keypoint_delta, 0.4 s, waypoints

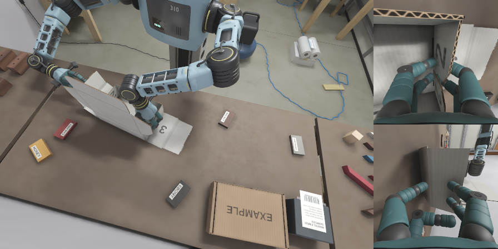R -417 618 475, 88 20 -42, 18 -98 -8, 35, tips 19 -22 127, 19 29 131, -19 30 131, -19 22 85. L -107 668 336, 24 96 -12, 87 -27 -42, 0, tips 19 8 129, 19 -5 128, -19 -9 131, -19 6 129. Base. Camera 1489, 5 89 45, 100 -6 0

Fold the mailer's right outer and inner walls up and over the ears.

R503511499500504500501495499t500500500i500501499m500500500r500500501 L501505499501500501501500501t501480488i500511496m500508497r500486493 B500500500
